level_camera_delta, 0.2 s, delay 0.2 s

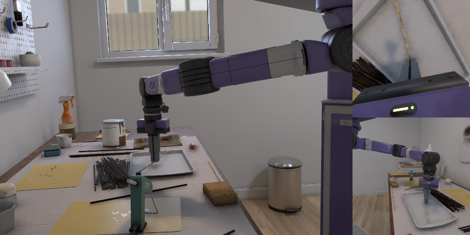R -92 341 1315, 0 100 0, 95 0 -31, 3. Camera 369, -1 15 99, 100 4 0

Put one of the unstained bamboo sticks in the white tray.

R500513500500500500497
